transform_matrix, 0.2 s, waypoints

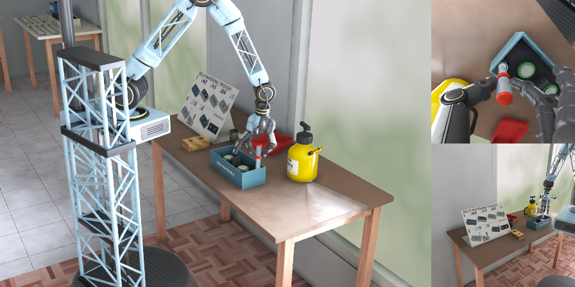R 438 -369 925, 1 6 -100, -39 92 5, 17, tips 0 -20 174, 30 96 176, 0 20 176, -30 102 174. Base. Camera -1076 -1656 1855, 64 65 -41, 71 -70 0
matrix: -0.919 -0.394 0.006 0.438 -0.393 0.918 0.060 -0.369 -0.029 0.053 -0.998 0.925; gripper: 0.017; thumb: 0.000 -0.020 0.174; index: 0.030 0.096 0.176; middle: 0.000 0.020 0.176; ring: -0.030 0.102 0.174
base: 0.000 0.000 0.000

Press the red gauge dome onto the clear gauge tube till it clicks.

matrix: -0.919 -0.395 0.003 0.439 -0.394 0.917 0.063 -0.369 -0.028 0.056 -0.998 0.925; gripper: 0.002; thumb: 0.000 -0.001 0.166; middle: 0.000 -0.015 0.161; ring: -0.030 0.108 0.170
